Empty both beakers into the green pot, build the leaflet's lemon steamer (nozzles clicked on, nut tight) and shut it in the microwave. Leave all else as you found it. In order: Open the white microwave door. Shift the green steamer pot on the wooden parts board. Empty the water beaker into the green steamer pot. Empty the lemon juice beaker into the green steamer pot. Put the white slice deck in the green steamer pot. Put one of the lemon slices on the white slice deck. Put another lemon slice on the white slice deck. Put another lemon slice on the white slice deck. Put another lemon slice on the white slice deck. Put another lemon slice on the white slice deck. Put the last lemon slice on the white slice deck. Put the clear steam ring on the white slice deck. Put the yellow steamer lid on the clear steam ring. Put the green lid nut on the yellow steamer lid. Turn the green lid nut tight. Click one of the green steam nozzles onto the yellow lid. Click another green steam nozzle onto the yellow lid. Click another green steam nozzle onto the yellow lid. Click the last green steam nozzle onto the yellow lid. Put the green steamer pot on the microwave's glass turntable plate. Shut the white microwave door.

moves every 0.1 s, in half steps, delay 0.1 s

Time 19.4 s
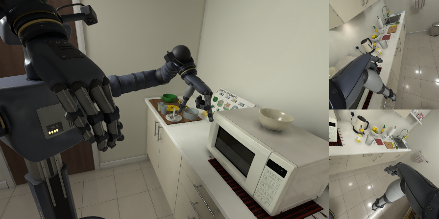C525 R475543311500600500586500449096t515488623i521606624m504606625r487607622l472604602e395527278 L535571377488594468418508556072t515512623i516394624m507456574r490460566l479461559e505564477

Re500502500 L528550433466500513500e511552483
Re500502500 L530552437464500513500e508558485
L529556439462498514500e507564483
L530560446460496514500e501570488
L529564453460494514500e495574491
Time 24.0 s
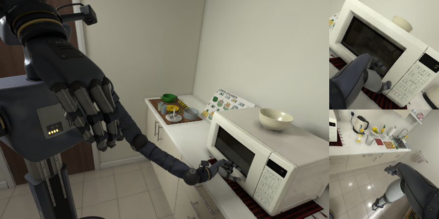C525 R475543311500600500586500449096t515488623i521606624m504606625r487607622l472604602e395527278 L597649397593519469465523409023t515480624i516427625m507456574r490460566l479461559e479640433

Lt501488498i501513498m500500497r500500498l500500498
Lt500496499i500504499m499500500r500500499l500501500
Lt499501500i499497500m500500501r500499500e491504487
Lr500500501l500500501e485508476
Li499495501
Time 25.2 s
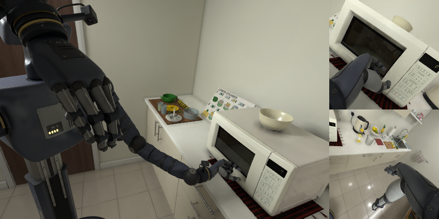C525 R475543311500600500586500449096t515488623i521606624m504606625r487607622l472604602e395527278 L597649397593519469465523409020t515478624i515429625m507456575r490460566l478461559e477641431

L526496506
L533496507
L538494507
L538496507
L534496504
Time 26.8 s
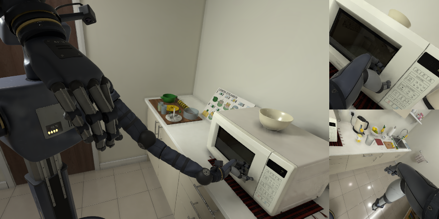C525 R475543311500600500586500449096t515488623i521606624m504606625r487607622l472604602e395527278 L611647396593519470466523409019t515478624i515432625m507456575r490460566l478461559e490627423

L501502486503504501500i499492501
L494502489503506501500
L488500490501508502500i500495501
L482500492501506502500
L477500492502506499500i500501500
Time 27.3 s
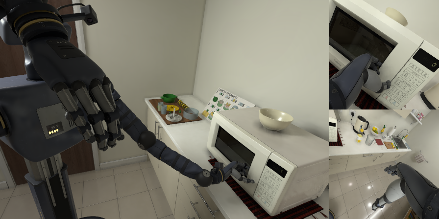C525 R475543311500600500586500449096t515488623i521606624m504606625r487607622l472604602e395527278 L610648393592520467462524411023t515478624i514423626m507456575r490460566l478461559e489629423

L464500492502510499500i500505500
L448498491503514501500i501509499
L425498488505520502500i501515499
L406496485506524499500i502521499
L398496491506526499500i502519498e421552574
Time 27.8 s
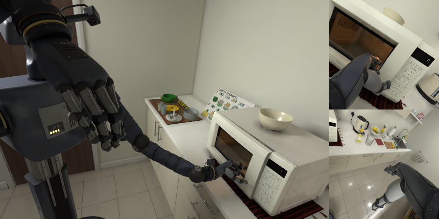C525 R476543312500600500586500449096t515488623i521606624m504606625r487607622l472604602e395527278 L601648392587523457452525416027t515478624i514417626m507456575r490460566l478461559e478640432

L405498501508528498500i501510499
L410500505508530498500i501508499
L410502509506530499500i501505500
L407502513506530499500i501502500
L407500518506532499500
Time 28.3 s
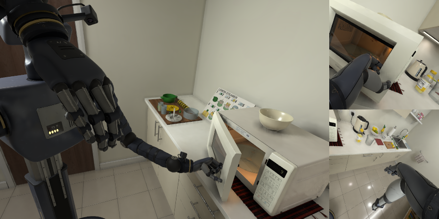C525 R476543311500600500586500449096t515488623i521606624m504606625r487607622l472604602e395527278 L574648392574526438433531432018t515478624i516435624m507456575r490460566l478461559e459649454

L408500524506532499500i500499500
L412500531506530499500i499498500
L415500536508530498500
L418500541507530496500i499497501
L419500548505530497500i499497501
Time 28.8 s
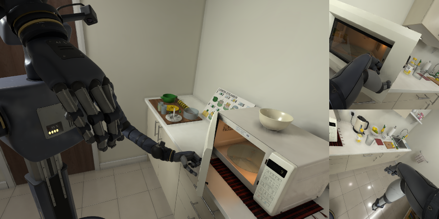C525 R475543311500600500586500449096t515488623i521606624m504606625r487607622l472604602e395527278 L548648401552530420416535458018t515478624i515433625m507456575r490460566l478461559e443641486

L423500550505530497500i499496501
L427498555505528497500
L431500562505528497500i500497500e386514470
L434500567506528494500i500497500e402510466
L436500568504530495500
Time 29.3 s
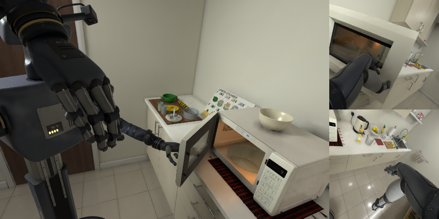C525 R475543311500600500586500449096t515488623i521606624m504606625r487607622l472604602e395527278 L529648414532533411410538481020t515478624i515429625m507456575r490460566l478461559e422639489

L443500571504530495500
L449500575503530494500
L454500579503530494500
L456500580502528495500i500501500
L463500579502528495500e507474535
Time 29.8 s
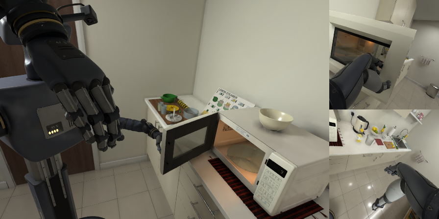C525 R475543311500600500586500449096t515488623i521606624m504606625r487607622l472604602e395527278 L512648434509537408410543508021t515478624i515427625m507456575r490460566l478461559e409635490

L470498575502526495500
L477498564503522496500i500501500
L485500553501520497500i500501500
L490500544501516497500i500501500
L491498539501514497500i500502500
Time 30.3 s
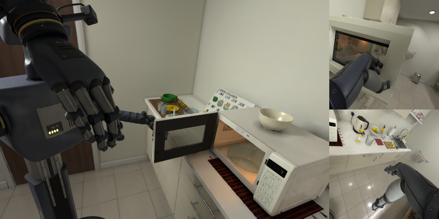C525 R475543311500600500586500449096t515488623i521606624m504606625r487607622l472604602e395527278 L503648454489539409416546530021t515478624i515428625m507456575r490460566l478461559e413629499

L493500529501510497500i500501500
L494500519501506497500
L498500508
L499500503500502500500
hold
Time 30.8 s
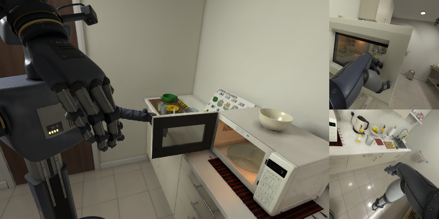C525 R475543311500600500586500449096t515488623i521606624m504606625r487607622l472604602e395527278 L502648460484540410419548535021t515478624i515429626m507456575r490460566l478461559e416628500

hold
L505500502
L511500503
L520500508
L525500514
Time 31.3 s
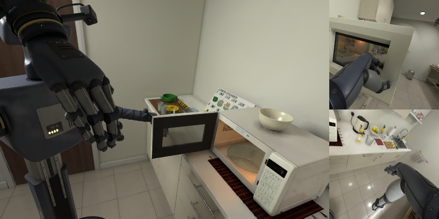C525 R475543311500600500586500449096t515488623i521606624m504606625r487607622l472604602e395527278 L503648460484540410419548535021t515478624i515429626m507456575r490460566l478461559e418628501

L522500524
L517500536e523490513
L509498547e520486516
L502498551
L499500541
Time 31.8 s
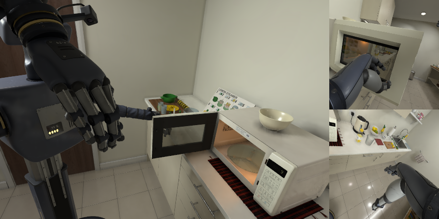C525 R475543311500600500586500449096t515488623i521606624m504606625r487607622l472604602e395528278 L508648468484540410419548535021t515478624i515429626m507456575r490460566l478461559e424627503

L501500527
L500500513
hold
hold
hold
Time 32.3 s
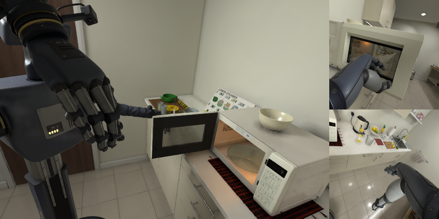C525 R475543311500600500586500449096t515488623i521606624m504606625r487607622l472604602e395528278 L508648475484540410420548535021t515478624i515429626m507456575r490460566l478461559e426626504

B499500503
B495500510
B490500522
R497498504 B485500534
L494498506 B480499546
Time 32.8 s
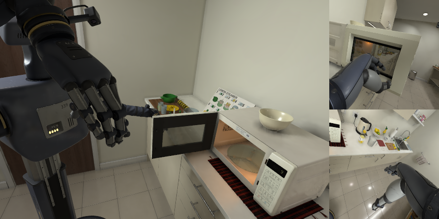C525 R478544318500600500589500454096t515488623i521606624m504606625r487607622l472604602e399528281 L501648483489540409418547531021t515478624i515429626m507456575r490460566l478461559e416626508

R497498506 B476499555
B472498562
L498500501 B469498568
B467498573
R496498500 B466498576
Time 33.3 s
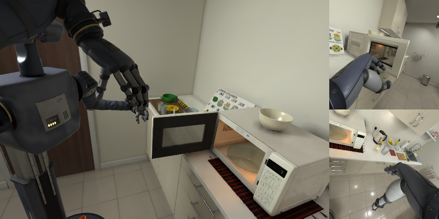C525 R481544345500600500597500474096t515488623i521606624m504606625r487607622l472604602e410528290 L468648511508540409413547513021t515478624i515429626m507456575r490460566l478461559e385625517

B465497579
B464497579
R500500500 B465497575
B468498571
B470498566
